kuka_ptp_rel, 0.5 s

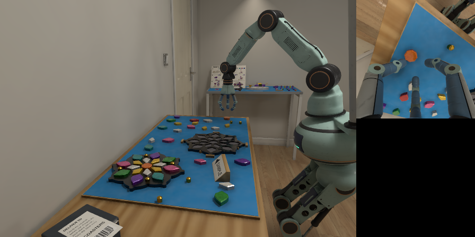R joints 32 30 101 6 42 -126, 409 -265 91, -1 0 -100, 0 100 0, 45, tips 0 -31 146, 26 15 147, -26 15 147. Torso joints 260. Base. Camera 359 1228 433, 24 -94 -26, -97 -24 -3

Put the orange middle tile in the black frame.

PTP_REL {A1 0.55, A2 3.85, A3 -0.96, A4 0.49, A5 -2.82, A6 -1.14}
GRIP(45.9)
